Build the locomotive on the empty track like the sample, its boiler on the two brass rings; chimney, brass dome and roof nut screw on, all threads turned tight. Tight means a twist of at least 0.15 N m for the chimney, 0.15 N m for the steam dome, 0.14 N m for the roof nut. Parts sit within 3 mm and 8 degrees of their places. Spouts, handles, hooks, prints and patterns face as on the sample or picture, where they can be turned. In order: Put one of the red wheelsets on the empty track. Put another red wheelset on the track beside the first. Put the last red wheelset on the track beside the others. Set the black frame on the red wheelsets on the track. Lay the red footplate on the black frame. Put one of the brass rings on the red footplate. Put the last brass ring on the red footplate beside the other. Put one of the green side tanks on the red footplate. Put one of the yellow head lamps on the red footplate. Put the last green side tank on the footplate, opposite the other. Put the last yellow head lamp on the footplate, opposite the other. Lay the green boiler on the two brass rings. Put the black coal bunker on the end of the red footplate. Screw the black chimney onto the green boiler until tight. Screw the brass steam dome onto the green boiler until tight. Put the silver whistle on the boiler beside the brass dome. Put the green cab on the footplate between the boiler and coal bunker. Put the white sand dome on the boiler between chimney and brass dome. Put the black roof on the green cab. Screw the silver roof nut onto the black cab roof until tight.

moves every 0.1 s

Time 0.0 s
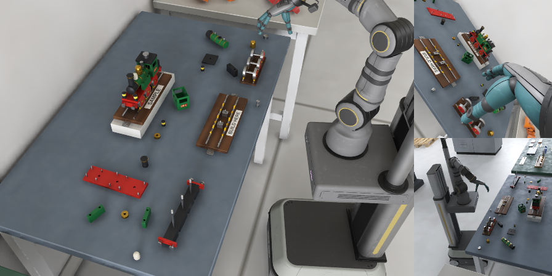C547 R554693550500600500400500507080t513490603i520589604m505590605e618655484

R499500500
hold
Ri501500500
Rm501500500
Ri502500500m502500500
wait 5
B498502494
B494508480
B489516462
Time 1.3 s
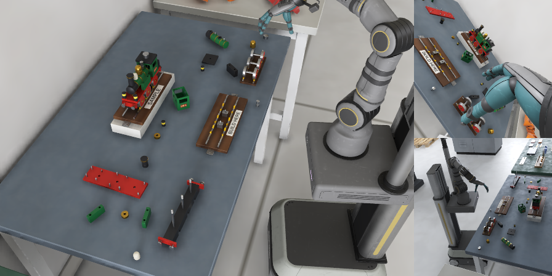C547 R556693551500600500400500509080t513490603i520589604m505590605e619655483

B485522448
B483525441
B484524441
B486520450
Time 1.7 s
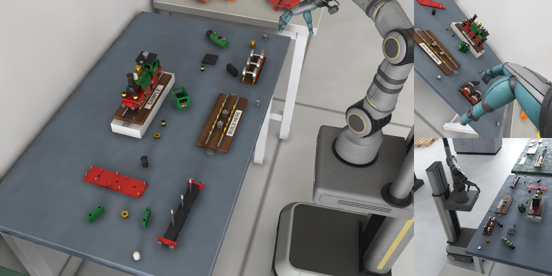C547 R574693551500600500403500525080t513490603i520589604m505590605e624655474

B490514465
B495506484
hold
hold
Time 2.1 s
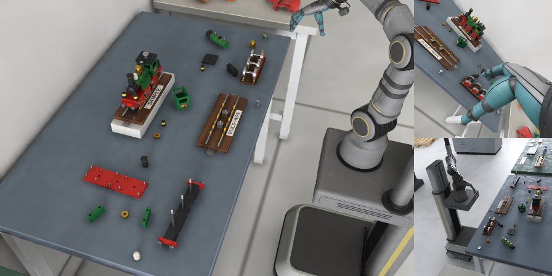C547 R580693550500600500405500531080t513490603i520589604m505590605e626655470

hold
hold
hold
hold
R492508504t500505501i500492501m500494500
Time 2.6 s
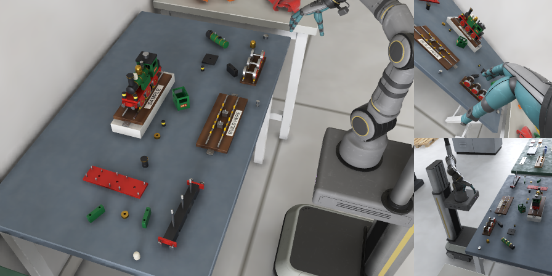C547 R580693550500600500405500531080t513490603i520589604m505590605e626655470

R484518509t500511501i500487501m500489500
R472532515t500508501i500494501m500488500
R463542520t500505500i500496500m500495500
R457548523t500505500i500497500m500496500
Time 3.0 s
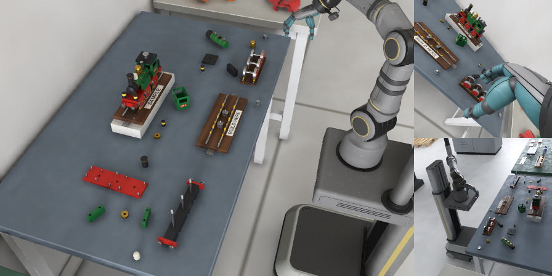C547 R573701554500600500405500531067t513499605i520579606m505578605e623655475

R454551524t500508501m500497500
R454553524t500502500i500500499m500498500
R453553524t500506500i500498500m500497500
R454554524t501515499i500493500m500492499
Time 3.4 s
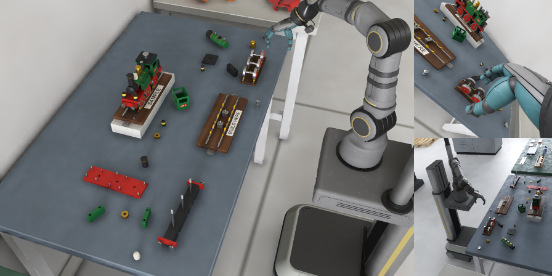C547 R559717562500600500405500531058t513504605i520576605m505576605e615656486

R454553524t500498500i500499500m500501500
R454553524i500502500m500503500
R456551523
R466545518500501501500
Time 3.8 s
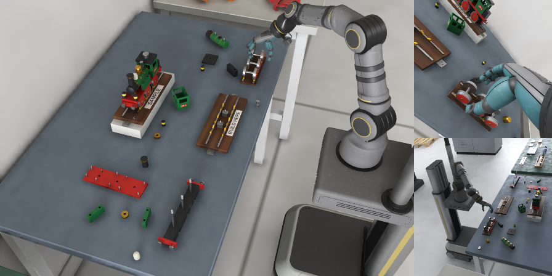C547 R545733569500600499405501531058t513504605i520575605m505575605e604662498

R477536512
R488523506
hold
hold
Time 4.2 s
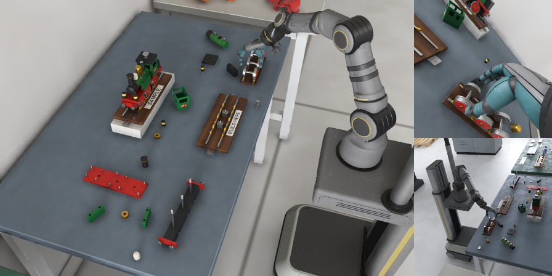C547 R539743572500600499405500531060t513503605i520576605m505576605e600666504

hold
hold
R501508501
R502515501501500499500
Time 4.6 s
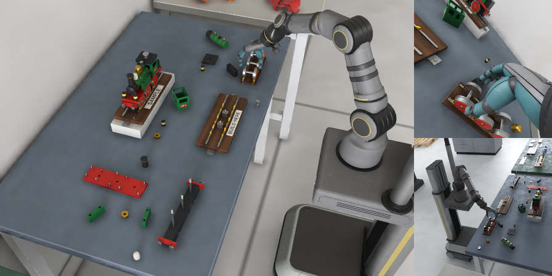C547 R539744572500600500405500531060t513503605i520576605m505576605e600666504

R502520501
R501518501
R500512500500500500500
hold
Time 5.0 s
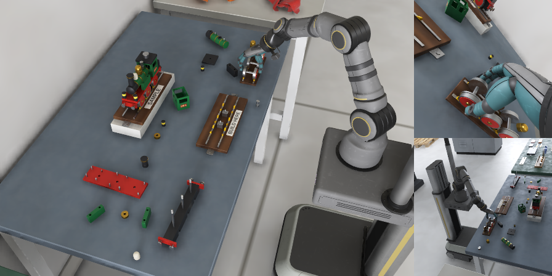C547 R539749573500600500405500531060t513503605i520576605m505576605e599667506

hold
hold
hold
R500501500t500503500i500495500m500495500
hold
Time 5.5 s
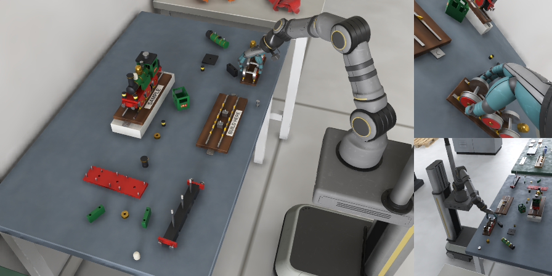C547 R539750572500600500405500531057t513504605i520573605m505574605e599667506

Rm500495500
Rt500503500i500495500m500495500
Rm500495500
Rt500503500i500495500m500495500
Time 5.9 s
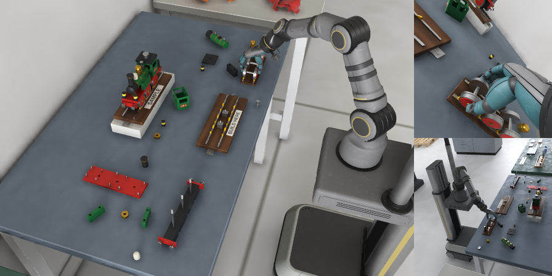C547 R539750572500600500405500531049t513507605i520569605m505569605e599668506

R500500500t500503500i500501500m500501500
Rt500499500i500499500m500499500
Rt500506499i500496499m500495499
Rt500514498i499491499m500491498
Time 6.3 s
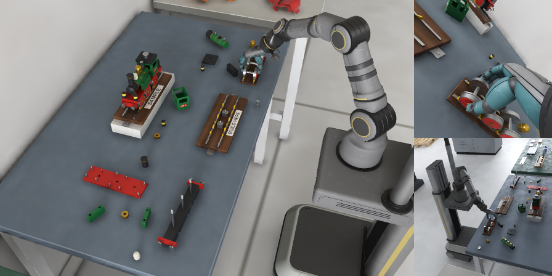C547 R539750572500600500405500531049t513508605i520569605m505569605e599668506

Rt501520498i499489499m500489498
R500498500t501519498
R500489500t501521497i499488499m500488498
R499479499
R497468492
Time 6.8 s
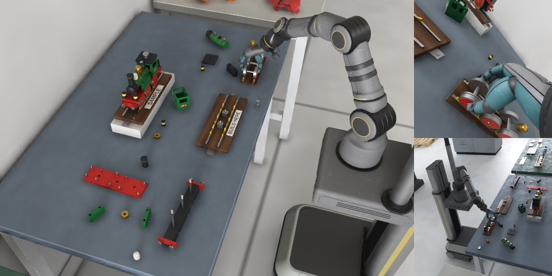C547 R539748572500600500405500532046t513509605i520567605m506567605e599667505

R492463482
R485471467
R479482453
R475493442
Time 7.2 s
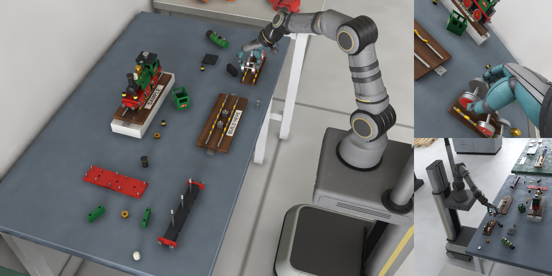C547 R536738564500600500405500532046t513509605i520567605m506567605e601663498

R473498438
R473500436
R473501436
R472501436
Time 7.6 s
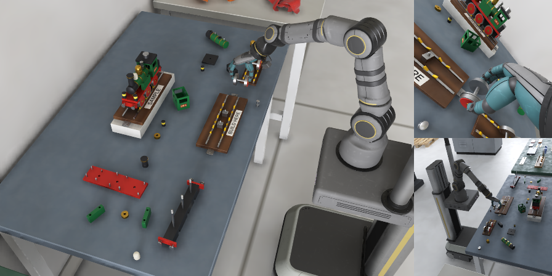C547 R528738547500600500405500532046t513509605i520567605m506567605e604659489

R472501436
R472501436
R472501436500499500500
R472501436
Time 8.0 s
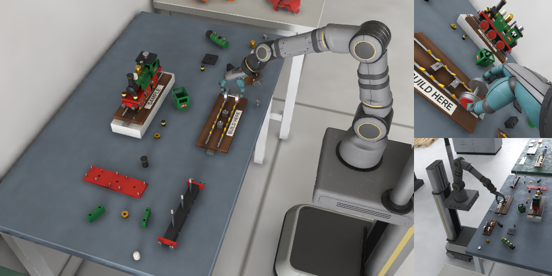C547 R518739524500600500405500531046t513509605i520567605m506567605e604657482

R472501436
R474505439
R476509445
R483516460
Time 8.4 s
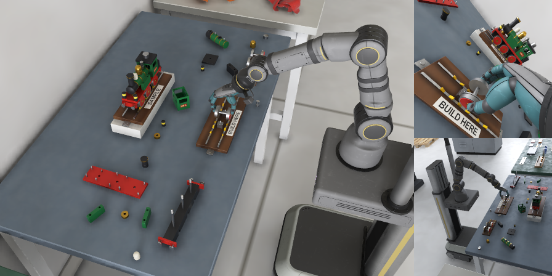C547 R510740504501600501405500531046t513509605i520567605m506567605e602658478

R490519477
R496516490499500501500
hold
hold
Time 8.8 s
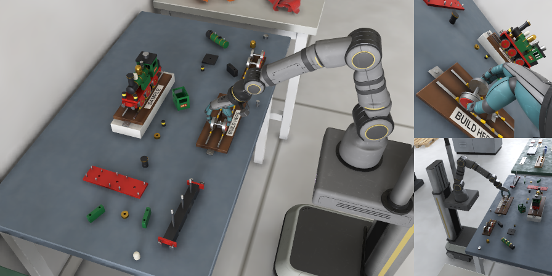C547 R507745498500600500405500531046t513509605i520567605m506567605e598659476

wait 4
R500499501
hold
hold
R498501502501500500500
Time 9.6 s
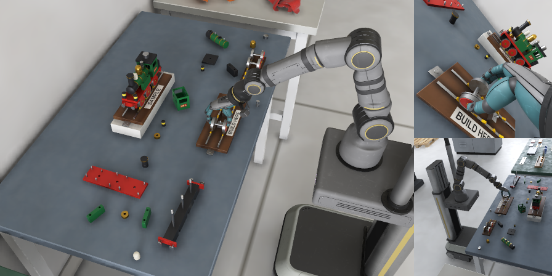C547 R507746498500600500405500531046t513509605i520567605m506567605e598659477

R496503503
R496505503
R498506503500501500500
R499505502
